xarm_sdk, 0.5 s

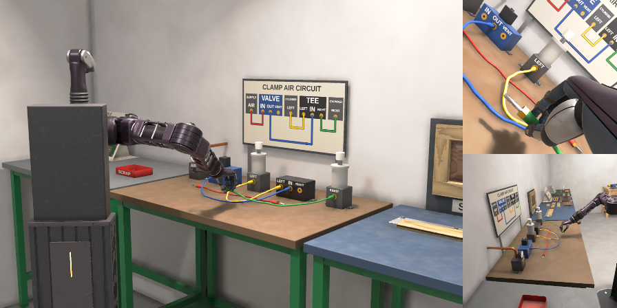R 208 -521 66, 29 -20 -94, 77 -54 35, 7, tips 13 28 105, 18 50 106, 3 46 105, -11 44 103, -24 42 92. Base. Camera -1894 -470 549, 99 -3 -16, -3 -100 0
arm.set_servo_cartesian([208.2, -521.2, 66.2, 159.6, -0.1, 55.0])
arm.set_gripper_position(74)
arm.move_thumb(13.5, 28.4, 104.9)
arm.move_index(17.7, 49.8, 105.9)
arm.move_middle(2.8, 46.2, 105.0)
arm.move_ring(-10.9, 43.8, 102.8)
arm.move_little(-23.6, 42.4, 92.1)
base.move(0.0, 0.0, 0.0)

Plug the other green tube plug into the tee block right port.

arm.set_servo_cartesian([211.4, -524.2, 63.7, 159.8, -0.1, 54.9])
arm.set_gripper_position(0)
arm.move_thumb(15.3, 50.4, 95.9)
arm.move_index(16.8, 37.8, 101.3)
arm.move_middle(3.3, 41.2, 102.7)
arm.move_ring(-10.4, 41.2, 101.7)
arm.move_little(-23.5, 42.4, 92.1)
base.move(37.7, -42.5, -0.8)
